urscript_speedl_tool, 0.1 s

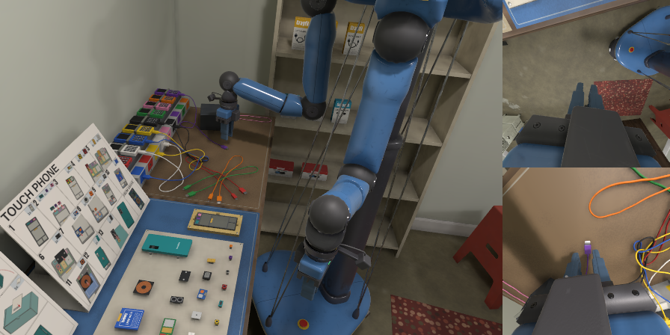R -39 728 1316, 0 100 0, -47 0 -88, 25. L 186 679 543, 0 100 0, 49 0 87, 13. Base. Camera 792, 4 55 83, 100 -8 0

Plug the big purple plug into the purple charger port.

speedl(in_tool([-0.035, 0.008, 0.084, 0.01, 0.00, 0.33]), a=5) # right
rq_move(188) # right
speedl(in_tool([0.000, 0.000, 0.000, 0.00, 0.00, 0.00]), a=5) # left
rq_move(219) # left
set_base([0.000, 0.000, 0.00])
